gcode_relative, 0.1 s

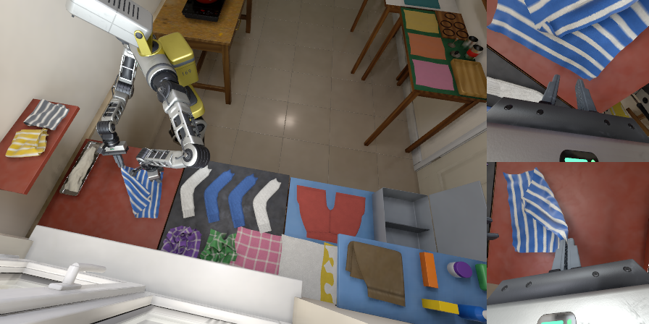R 408 200 883, 20 46 -87, 92 -40 0, 3. L 273 346 855, 5 5 -100, -21 -97 -6, 31. Base. Camera 144 944 1980, -23 -37 -90, -87 50 2

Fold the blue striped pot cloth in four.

T1 G91 G1 X0.2 Y-0.9 Z-0.1 A0.0 B0.0 C0.0 S4.5
T2 G91 G1 X0.0 Y0.0 Z0.0 A0.0 B0.0 C-0.3 S31.1
M100 (base) 0.0 0.0 0.1
